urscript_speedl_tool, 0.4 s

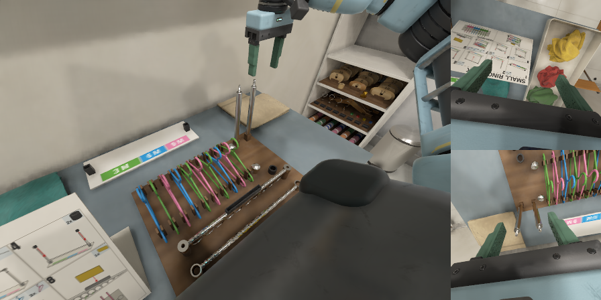R 104 187 484, 1 100 0, -80 1 -60, 73. L -468 78 -198, 0 100 0, -80 0 -61, 110. Base. Head -37 47. Camera 539, 0 73 68, 100 0 0

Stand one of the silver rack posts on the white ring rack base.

speedl(in_tool([-0.143, -0.079, 0.088, 0.00, 0.00, 0.00]), a=5) # right
rq_move(164) # right
speedl(in_tool([0.000, 0.000, 0.000, 0.00, 0.00, 0.00]), a=5) # left
rq_move(0) # left
set_base([0.000, 0.000, 0.000])
set_head([0.00, 0.00])
